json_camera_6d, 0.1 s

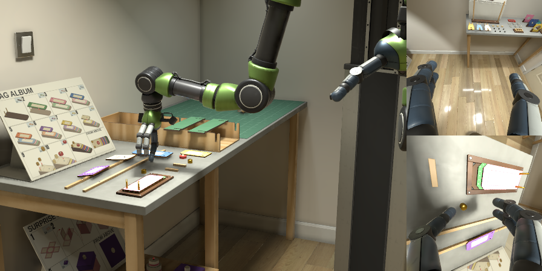R -178 59 1790, -12 97 -22, -22 -24 -94, 67, tips 0 -42 146, 12 41 147, -12 42 146. L 281 -57 867, -43 72 -54, -85 -13 50, 126, tips 0 75 145, 12 -74 147, -12 -74 147. Base. Camera 547, 0 -97 -24
{"right": {"position": [-0.178, 0.059, 1.790], "rotation": [0.968, 0.060, -0.243, -0.222, -0.243, -0.944], "gripper": 0.067, "thumb": [0.000, -0.042, 0.146], "index": [0.012, 0.041, 0.147], "middle": [-0.012, 0.042, 0.146]}, "left": {"position": [0.281, -0.057, 0.867], "rotation": [-0.288, -0.683, -0.671, -0.854, -0.133, 0.503], "gripper": 0.126, "thumb": [0.000, 0.075, 0.145], "index": [0.012, -0.074, 0.147], "middle": [-0.012, -0.074, 0.147]}, "base": [0.000, 0.000, 0.000]}

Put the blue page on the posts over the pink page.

{"right": {"position": [-0.177, 0.050, 1.824], "rotation": [0.742, 0.155, -0.652, -0.528, -0.465, -0.711], "gripper": 0.067, "thumb": [0.000, -0.043, 0.146], "index": [0.012, 0.041, 0.147], "middle": [-0.012, 0.042, 0.146]}, "left": {"position": [0.281, -0.057, 0.867], "rotation": [-0.288, -0.683, -0.671, -0.854, -0.133, 0.502], "gripper": 0.126, "thumb": [0.000, 0.075, 0.145], "index": [0.012, -0.074, 0.147], "middle": [-0.012, -0.074, 0.147]}, "base": [0.000, 0.000, 0.000]}
